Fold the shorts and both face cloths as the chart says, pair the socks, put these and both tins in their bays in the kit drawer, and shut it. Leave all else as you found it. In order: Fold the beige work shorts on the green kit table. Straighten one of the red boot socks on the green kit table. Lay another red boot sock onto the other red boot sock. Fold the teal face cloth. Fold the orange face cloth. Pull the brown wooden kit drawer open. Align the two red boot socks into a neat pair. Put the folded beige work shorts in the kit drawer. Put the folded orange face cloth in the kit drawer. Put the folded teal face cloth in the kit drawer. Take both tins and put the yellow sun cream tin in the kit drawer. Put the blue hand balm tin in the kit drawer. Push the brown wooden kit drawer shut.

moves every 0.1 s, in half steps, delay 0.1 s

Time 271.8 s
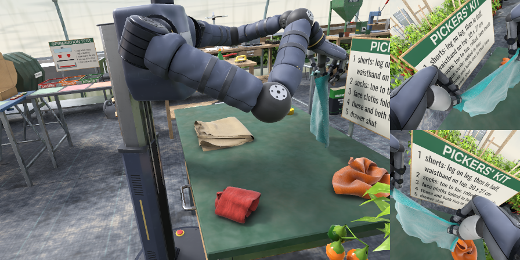C523 R603551462509598520599493491000t515537626i523550625m503550626r487547622l472549609e538547395 L613551504499598478407507536000t514462625i520448626m504449626r487453622l472451610e543520586

hold
hold
hold
hold
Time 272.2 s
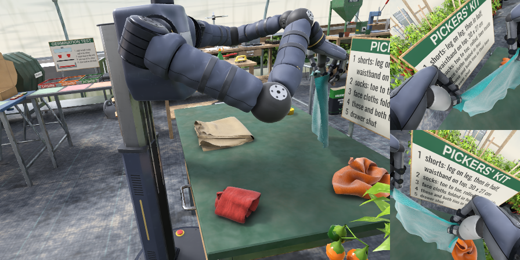C523 R603551462509598520599493491000t515537626i523550625m503550626r487547622l472549609e538547395 L613551504499598478407507536000t514462625i520448626m504449626r487453622l472451610e543520586

hold
hold
hold
hold
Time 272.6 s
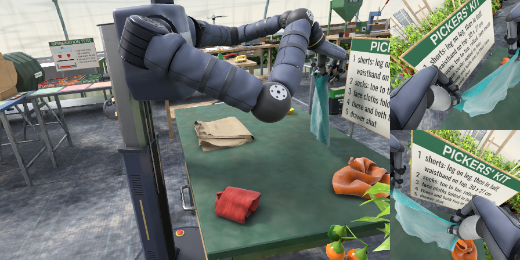C523 R603551462509598520599493491000t515537626i523550625m503550626r487547622l472549609e538547395 L613551504499598478407507536000t514462625i520448626m504449626r487453622l472451610e543520586

hold
hold
hold
hold
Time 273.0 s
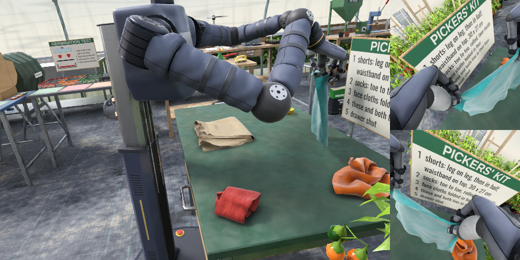C523 R603551462509598520599493491000t515537626i523550625m503550626r487547622l472549609e538547395 L613551504499598478407507536000t514462625i520448626m504449626r487453622l472451610e543520586

hold
hold
hold
R498510499 L499510502
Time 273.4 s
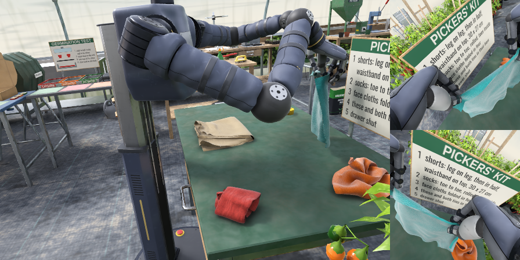C523 R603551462509598520599493491000t515537626i523550625m503550626r487547622l472549609e538547395 L613551504499598478407507536000t514462625i520448626m504449626r487453622l472451610e543520586

R498522499501500503500 L497522501499498502500
R496536500 L495536502501498503500e497502501
R493546501500502504500 L493544501501498503500e493502505
R487550503500502504500 L487548503500498504500
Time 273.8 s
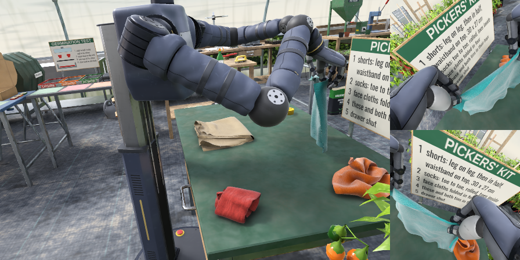C523 R603557462507598520599494491000t515537626i523550625m503550626r487547622l472549609e536549394 L613557504498598479407506535000t514462625i520448626m504449626r487453622l472451610e542520587

R483550503500502504500 L484550505502498505500
R478546504500502504500 L478548504502498505500
R472544506501502507500 L470544505504498506500
R464542509501502507500 L464540509504498506500
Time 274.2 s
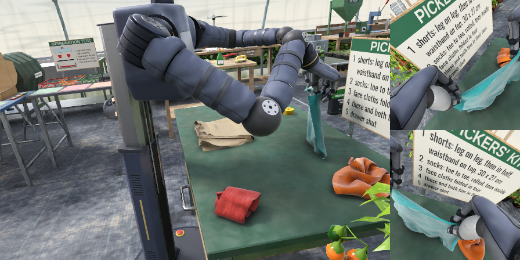C523 R599568463504598520599498489000t515537626i523550625m503550626r487547622l472549609e532555394 L608568505494598480406501534000t514462625i520448626m504449626r487453622l472451610e540522588

R457538510501502507500 L459538511504498506500
R454538511501500507500 L454538511503500508500
R454538511500500509500 L454536511501500507500
R455536509500502509500 L454536511501498507500
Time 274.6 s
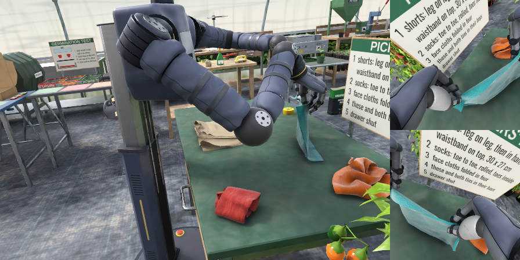C523 R589577465499598521599504488000t515537626i523550625m503550626r487547622l472549609e528561394 L599576507489598482406496533000t514462625i520448626m504449626r487453622l472451610e536523591

R455536509502502510500 L457536510503498508500
R457536510502502510500 L458536508503498508500
R458536508502502510500e479520496 L457536510502498510500
R458534508503502508500e479518496 L457534510504498511500
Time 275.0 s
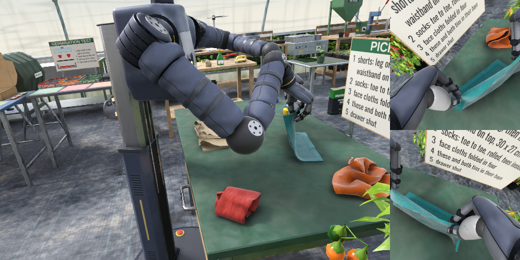C523 R579584467492597522599511487000t515537626i523550625m503550626r487547622l472549609e523567395 L589584509484597483406490531000t514462625i520448626m504449626r487453622l472451610e532523593

R457534510504502511500e478520500 L459534511504498511500
R459532511504502511500e479520503 L459532511502498510500
R462528508503502508500 L462528508500498509500
R470522505502502505500i497489496 L470522507501498507500
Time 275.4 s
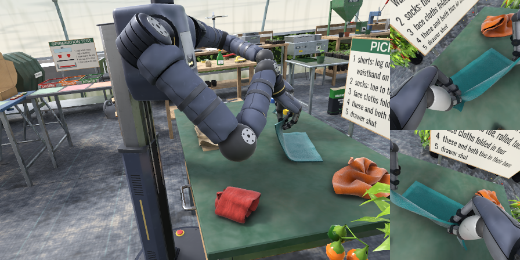C523 R570592470486596525597518485000t515537626i523550625m503550626r487547622l472549609e518571394 L580592512477596484406482530000t514462625i520448626m504449626r487453622l472451610e529523595

R480514504500502504500 L479514505
R490508502 L490506502
R497502501 L497502501
hold
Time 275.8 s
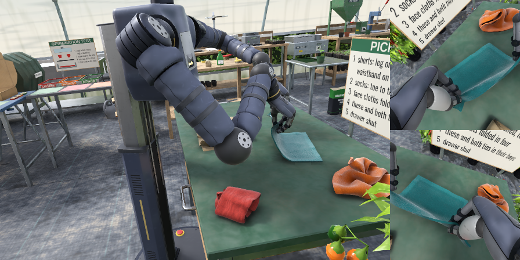C523 R566595470484595525597521484000t514537626i521551626m503550626r487547622l472549609e515573395 L576594512475595484406480529000t514462625i520448626m504449626r487453622l472451610e527522596

hold
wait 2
R508500497501500503500 L508500497503498504500
R520502496501500507500 L515502496503498508500
R532504494502500510500 L525504495504496511500
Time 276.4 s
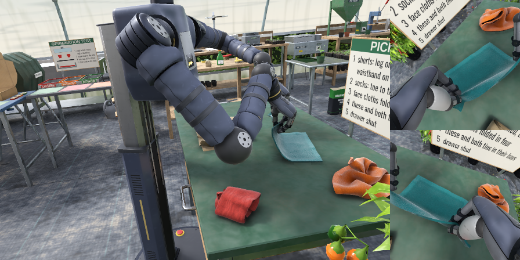C523 R567595470482595525596522484000t514537626i521551626m503550626r487547622l472549609e515573395 L577595512473595485407478528000t514462625i520448626m504449626r487453622l472451610e528523595

R540506491503500513500 L532506494503494513500
R545508491504500515500 L537510494504494515500
R547512490503500517500 L537512494504494515500
R547516490504500515500 L538514492504496513500e537514471
